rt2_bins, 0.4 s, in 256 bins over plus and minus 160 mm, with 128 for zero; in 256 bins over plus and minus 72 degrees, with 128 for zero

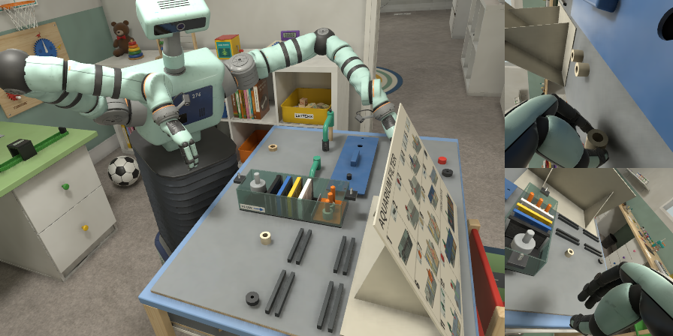R 460 -132 920, 0 0 -100, 100 0 0, 17, tips 12 24 105, 20 54 105, 5 55 106. L 637 482 788, 36 45 -82, -78 63 0, 10, tips 13 -22 104, 13 -53 105, 5 -37 58. Base. Camera 1226 -375 1364, -75 41 -52, 54 84 -11

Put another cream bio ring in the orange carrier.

0 128 128 128 128 128 128 200 128 128 128 128 128 128 128 128 128 128 123 147 108 144 144 255 128 128 128 128 128 128 128 128 126 128 128 128
